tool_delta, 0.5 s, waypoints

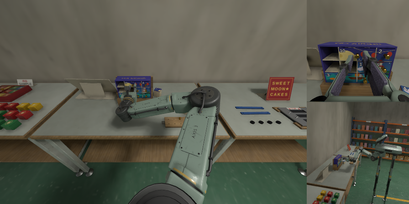R -144 363 609, 0 0 100, 100 -2 0, 26. Base. Head 11 39. Camera 559, 0 63 78, 100 0 0

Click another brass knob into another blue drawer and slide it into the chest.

R451652414484440520500 B500500500
